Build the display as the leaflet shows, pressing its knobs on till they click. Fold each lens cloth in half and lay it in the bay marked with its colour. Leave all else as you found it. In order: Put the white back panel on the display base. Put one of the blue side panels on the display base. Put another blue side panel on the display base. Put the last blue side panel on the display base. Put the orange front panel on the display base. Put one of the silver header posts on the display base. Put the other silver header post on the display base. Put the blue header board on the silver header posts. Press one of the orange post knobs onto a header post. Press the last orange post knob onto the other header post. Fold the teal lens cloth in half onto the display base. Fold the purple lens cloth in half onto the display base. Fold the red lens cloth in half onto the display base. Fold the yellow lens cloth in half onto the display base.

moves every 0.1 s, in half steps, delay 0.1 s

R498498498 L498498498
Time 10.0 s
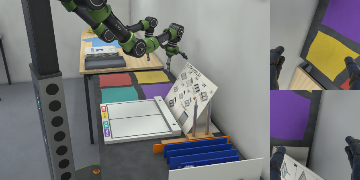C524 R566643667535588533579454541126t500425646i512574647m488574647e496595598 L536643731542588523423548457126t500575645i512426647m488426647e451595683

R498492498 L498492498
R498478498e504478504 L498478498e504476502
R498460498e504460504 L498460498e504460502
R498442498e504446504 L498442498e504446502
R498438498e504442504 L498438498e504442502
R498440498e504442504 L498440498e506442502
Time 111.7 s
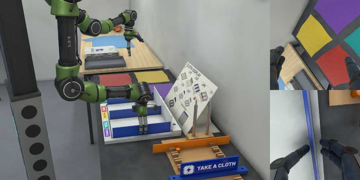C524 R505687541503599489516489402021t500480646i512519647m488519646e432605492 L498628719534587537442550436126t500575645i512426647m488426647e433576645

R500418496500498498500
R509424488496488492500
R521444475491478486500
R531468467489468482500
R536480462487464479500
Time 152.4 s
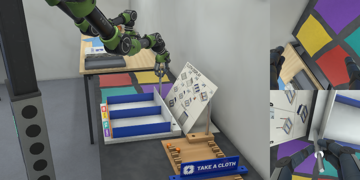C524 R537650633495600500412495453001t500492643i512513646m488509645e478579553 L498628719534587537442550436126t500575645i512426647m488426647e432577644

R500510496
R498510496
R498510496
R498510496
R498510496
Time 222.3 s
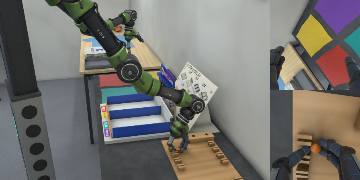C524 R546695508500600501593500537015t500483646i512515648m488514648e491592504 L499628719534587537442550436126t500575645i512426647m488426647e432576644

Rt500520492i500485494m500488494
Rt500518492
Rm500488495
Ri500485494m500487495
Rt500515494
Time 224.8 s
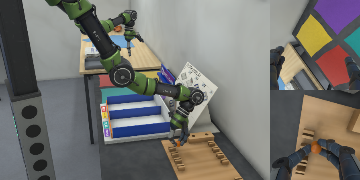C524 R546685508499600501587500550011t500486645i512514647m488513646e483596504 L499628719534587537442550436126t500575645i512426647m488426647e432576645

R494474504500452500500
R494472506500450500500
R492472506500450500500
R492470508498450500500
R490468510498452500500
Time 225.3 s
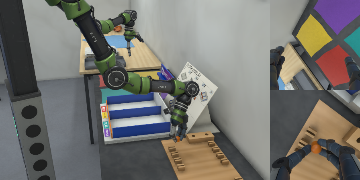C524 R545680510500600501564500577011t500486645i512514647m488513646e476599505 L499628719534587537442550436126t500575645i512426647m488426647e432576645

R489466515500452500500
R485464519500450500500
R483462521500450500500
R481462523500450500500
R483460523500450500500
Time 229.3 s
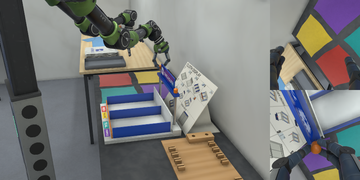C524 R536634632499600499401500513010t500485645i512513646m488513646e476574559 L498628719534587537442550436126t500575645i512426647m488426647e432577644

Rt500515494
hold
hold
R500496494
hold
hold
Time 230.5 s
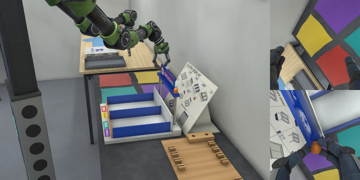C524 R537636632500600499401500513010t500485645i512513646m488513646e476574559 L498628719534587537442550436126t500575645i512426647m488426647e432577644

R498508496
R498506496
R498504496
R500502496
R500502496
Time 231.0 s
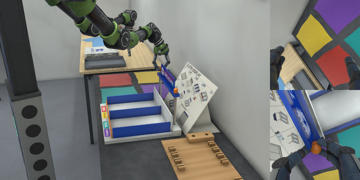C524 R536638632500600499401500513010t500485645i512513646m488513646e476574559 L498628719534587537442550436126t500575645i512426647m488426647e432577644

R500502496
R498502496
R498504496
hold
R498504496
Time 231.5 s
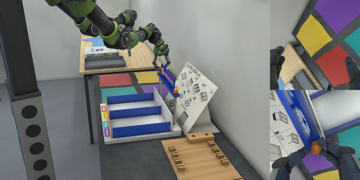C524 R536638632500600500401500513010t500485645i512513646m488513646e476574559 L498628719534587537442550436126t500575645i512426647m488426647e432577644

hold
hold
hold
hold
R500502496
R500504496
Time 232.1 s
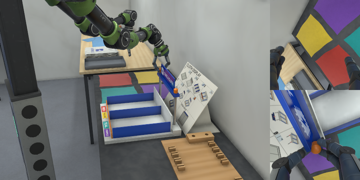C524 R536639632500600499401500513010t500485645i512513646m488513646e476574559 L498628719534587537442550436126t500575645i512426647m488426647e432577644

R500506496
R498504496
R498506496
R498506496
R498508494t500516493i500485494m500487494
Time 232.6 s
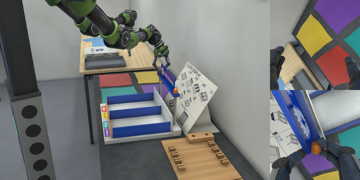C524 R536640632500600500401500513010t500485645i512513646m488513646e477573559 L498628719534587537442550436126t500575645i512426647m488426647e432577644

R498510494t500519492i500484493m500485493
R498512494t500521491i500482492m500483493
R498514494t500522490i500481492m500483493
R498516494
R498518492
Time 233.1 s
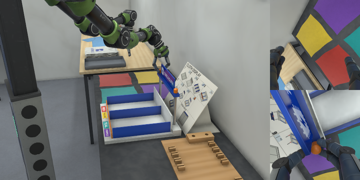C524 R536641632500600500401500513009t500486645i512512646m488512645e477573560 L498628719534587537442550436126t500575645i512426647m488426647e432576644

R498520492
R498522490
R496524490
R496526490t500522489i500482493
R496528490
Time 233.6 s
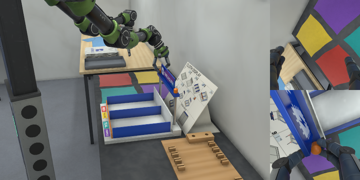C524 R537641632500600500401500513009t500486644i512512646m488512645e477573560 L498628719534587537442550436126t500575645i512426647m488426647e433576645

R496530490
hold
hold
hold
R496524490
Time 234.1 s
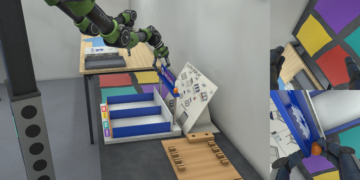C524 R537642632500600501401500513009t500486644i512512646m488512645e477572560 L498628719534587537442550436126t500575645i512426647m488426647e433576645

R496520490
R496516490
R498512492
R498508492
R498504492
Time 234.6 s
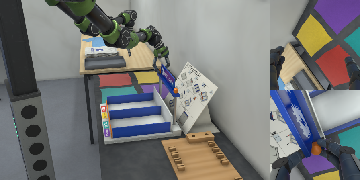C524 R537642632500600500401500513009t500486644i512512646m488512645e477573560 L498628719534587537442550436126t500575645i512426647m488426647e433576645

R498500494
R498498494
R498494496
R498490496
Rt500520491i500484493m500485494
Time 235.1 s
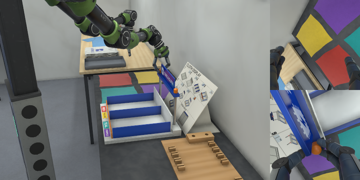C524 R537641632499600499401499513009t500486644i512512646m488512645e477573560 L498628719534587537442550436126t500575645i512426647m488426647e432577644

Rt500517493i500486494m500487495
Rt500519491i500485493m500486494
Rt500521489i500483492m500484493
Rt500523489i500482492m500483493
hold
Rt500522489
R500500496
R500502496
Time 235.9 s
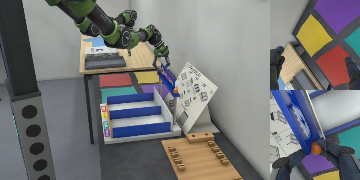C524 R536641632499600499401499513009t500486644i512512646m488513646e477573559 L498628719534587537442550436126t500575645i512426647m488426647e432577644

R498504496
hold
hold
R498500494
hold
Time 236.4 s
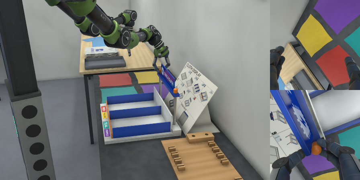C524 R536641632499600500401499513009t500486644i512512646m488513646e477573560 L498628719534587537442550436126t500575645i512426647m488426647e432577644

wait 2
Rt500512496i500491497m500491497
Rt500500501i500499500m500499500
Rt500499500i500501500m500501500
Rt500498499i500503500m500503500
Rt500497499i500504500m500504500
Rt500494500i500509500m500507500
Rt500492501i500509500m500508501
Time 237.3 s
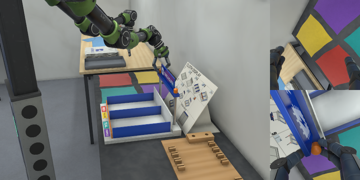C524 R536641632500600499401500513016t500482644i512516646m488516646e477573559 L498628719534587537442550436126t500575645i512426647m488426647e432577644

Rt500495501i500506500m500506501
hold
Rm500501500
hold
R500496496
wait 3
R498496496
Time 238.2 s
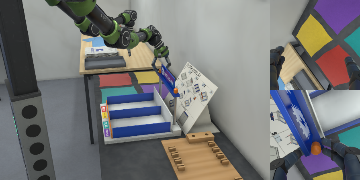C524 R537641632500600499401500513029t500476646i512523646m488522647e477573559 L498628719534587537442550436126t500575645i512426647m488426647e432577644

hold
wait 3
R500490496t500496500i500504500m500504500 L500498494t500496500i500504500m500504500
R500480496t500491500i500509500m500509500 L500500494t500488500i500512500m500512500
R498466496 L500500492t500488500i500512500m500512500
R496456498 L500502490500498500500t500489500i500511500m500511500
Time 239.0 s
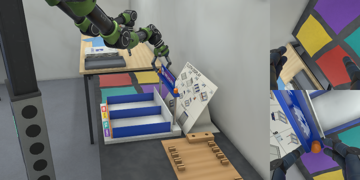C524 R537639632500600499401500513039t500471646i512528647m488527647e477573559 L499628719534587537442550436117t500568646i512434647m488434647e432577644

R484450503500502500500 L499502488t500489500i500511500m500511500
R470448509500504500500 L499504486500496498500t500489500i500511500m500511500
R441458519500510500500 L501506484t500489500i500511500m500511500
R417470524502514500500 L501508482500496498500t500489500i500511500m500511500
R411494518506522502500 L503516468500492496500t500489500i500511500m500511500
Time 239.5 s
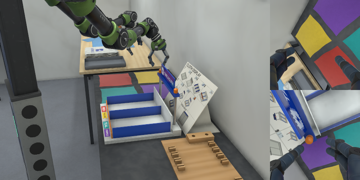C524 R531630635500600500401500516047t500467646i512532647m488531647e474574560 L499630717533587537443550435085t500551646i512450647m488450647e432578643

R420512505512528505500 L504526454498488494500t500489500i500511500m500511500
R433528487518534507500 L505536436498484494500t500489500i500512500m500512500
R443534474522536509500 L507540426496482494500t500497500i500502500m500502500
R449536468524536511500 L504542418496480494500t500493499i500506499m500506499
R450536464524538511500 L500542416494480492500t500497500i500503500m500503500
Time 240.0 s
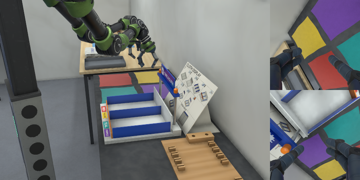C524 R515634635497599511407493537047t500467646i512532647m488531647e467581556 L500636706533586539452551429059t500538646i512463647m488463647e429584636

R450532462522538511500 L494542416494480492500t500493499i500506499m500506499
R450530458520538511500 L490540414492480494500t500484496i500513498m500513498
R450526454520538511500 L486538413492480494500t500496500i500503500m500503500
R452524452520540511500 L484536411492480494500t500502501i500499501m500499501
R456518450518538509500 L482534413492480496500
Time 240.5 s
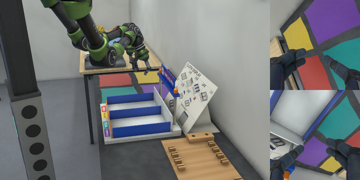C524 R505641627495596528422479558047t500467646i512532647m488531647e461591544 L499645689531587540465549420038t500527644i512472646m488472646e423592625

R460514452514534509500 L482530419492482496500
R466510457512528507500 L483522433492486496500i500499500m500499500
R475506467508522506500 L486516449494490498500
R485502479 L491510468496494498500
R491500488502506502500
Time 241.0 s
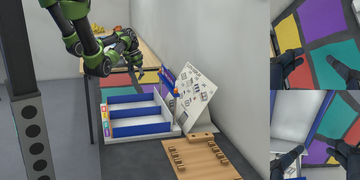C524 R498643619498592538437469571047t500467646i512532647m488531647e456598532 L496650675528588538476545414047t500532646i512468647m488468647e416598616

hold
hold
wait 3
R500500498
R498500500
hold
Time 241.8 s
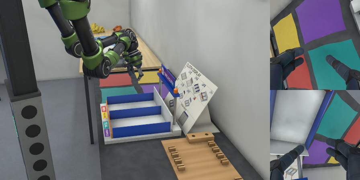C524 R497643618498592539439468572047t500467646i512532647m488531647e455599530 L495651674528588538476545414047t500532646i512468647m488468647e415599615

hold
hold
hold
B501502501
B503509502
B507519505
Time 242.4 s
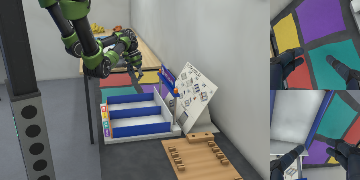C524 R497643619498592539439468572047t500467646i512532647m488531647e455599531 L495651674528588538477545414047t500532646i512468647m488468647e415599615

B511528507
B515537509
B517545511
B519551514
L496498500 B521555515
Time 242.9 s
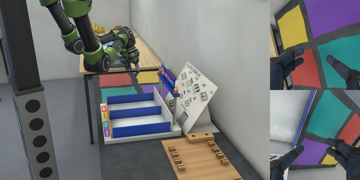C524 R492644639496592539437468570047t500467646i512532647m488531647e453598550 L489651694527588539479545413047t500532646i512468647m488468647e410599633

B522558515
B522560515
B522560515
B522558515
B520554514
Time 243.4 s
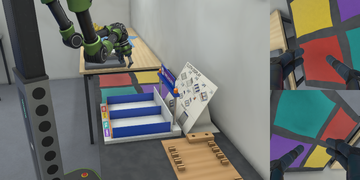C524 R480644678494592538433468567047t500467646i512532647m488531647e446599587 L473651733525588540484545412047t500532646i512468647m488468647e398599667

B518548513
B516542511
B513534509
B510525507
B506516504
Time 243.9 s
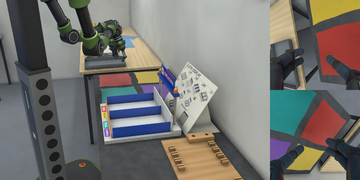C524 R469644709493592538430468564047t500467646i512532647m488531647e439599615 L460651763523588541488544411047t500532646i512468647m488468647e388599693

hold
hold
hold
hold
hold
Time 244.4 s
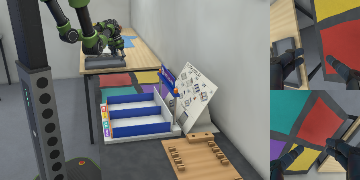C524 R467643713492592538429468563047t500467646i512532647m488531647e438599619 L458651767523588542489545411047t500532646i512468647m488468647e386599697

hold
hold
hold
hold
hold
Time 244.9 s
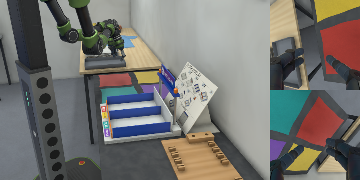C524 R467644714492592538429468563047t500467646i512532647m488531647e438599620 L457651767523588541489545411047t500532646i512468647m488468647e386599698

R506502496504506502500 L500498492
R512506497506512502500 L497498488500498500500
R520512497510520504500 L495498482498496498500
R526514495514528505500 L495498476498494498500
R534518493518536505500 L495498472498492496500
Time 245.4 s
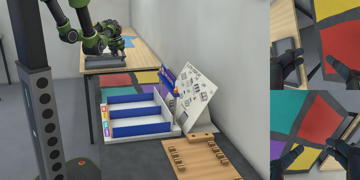C524 R469644713494591541433465566047t500467646i512532647m488531647e438599619 L457651766523588541490544411047t500532646i512468647m488468647e386599697

R538518492520540507500 L495500466498492496500
R540518490520542507500 L494500464498492496500
R540520488520544507500 L496500462498492498500
R541520486520544509500 L496502462496492498500
R541518486520544509500 L496502462496492498500
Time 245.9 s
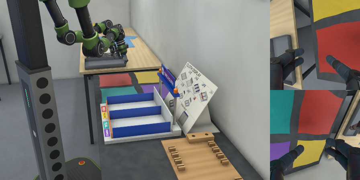C524 R477648712503584554455453576047t500467646i512532647m488531647e439600614 L456651760522588541496543410047t500532646i512468647m488468647e382601693

R539516486518544509500 L496504462496494496500
R537516484518544509500 L496504462496494496500
R537514484518544509500 L496504462496494498500
R537514482518544509500 L498504462496494498500
R537514482518544509500 L498506460494494498500
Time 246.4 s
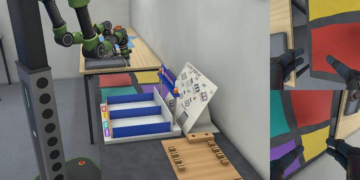C524 R485652710516577562484440579047t500467646i512532647m488531647e440602610 L456652752522589540501540409047t500532646i512468647m488468647e379603688

R537514480516546509500 L498508460
R535512480517546511500 L498508460494496498500
R535510480517544511500 L498508460494496498500
R533510481518544511500 L498508460494494498500
R533510479518544511500 L498510460494496498500
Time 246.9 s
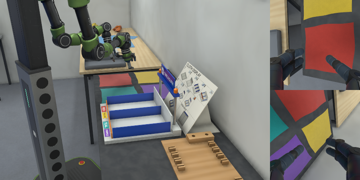C524 R494655707531571563514431571047t500467646i512532647m488531647e440602607 L456654744521590537505537407047t500532646i512468647m488468647e377604685

R531510479517544511500 L498510460494496500500
R531508481517544511500 L498510460494496500500
R529506481517544511500 L498512458494496500500
R529506481517544513500 L498514458494496500500
R527506481517544513500 L496514460492496500500
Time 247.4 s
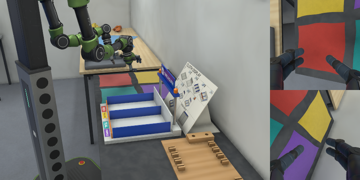C524 R501657703545566560540425553047t500467646i512532647m488531647e440603604 L456656736520592534508533406047t500532646i512468647m488468647e374604682

R525506483517544513500 L498514460492496500500
R523504483517544513500 L498514458492498500500
R523504485517544515500 L498516458492498500500
R521504483517544515500 L496516458492498502500
R519506483515540515500 L496516460494498502500
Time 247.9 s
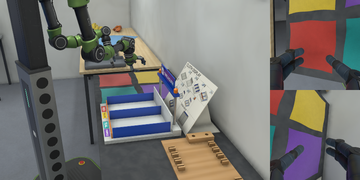C524 R507658699556565551561426528047t500467646i512532647m488531647e440603603 L455660728519594529510528404047t500532646i512468647m488468647e372605679

R511504487511528512500 L499510470
hold
R502500496502506502500
L498500498
hold
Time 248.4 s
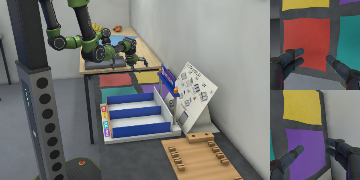C524 R510659697560566544570429511047t500467646i512532647m488531647e441603602 L455662722518595527511525404047t500532646i512468647m488468647e370605678

hold
hold
R498498500
hold
L498500500
R498498500
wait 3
R504504492504514506500 L499504484496498500500
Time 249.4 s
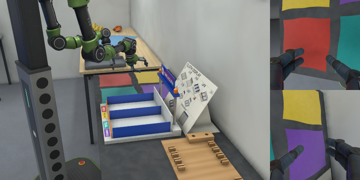C524 R510659698561566544570429510047t500467646i512532647m488531647e441603603 L455662723518595527511525404047t500532646i512468647m488468647e370605678

R509508486509528512500 L499512470494498500500
R511514482513538517500 L496518458492498502500
R511516480513542519500 L496520456492498502500
R507520478513542519500 L496520454492498502500
R505522478513542521500 L496520454494498502500
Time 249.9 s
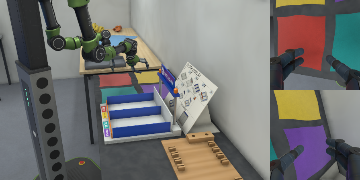C524 R512661695563569537576435493047t500467646i512532647m488531647e441603602 L455665717517596523511522403047t500532646i512468647m488468647e369605677

R501526476511542522500 L496520454494498502500
R499526476511542522500 L494520454492498502500
R497528476509542524500 L494522454492498502500
R495530476509542524500 L494522454492498502500
R493530478509542524500 L494524452492500504500
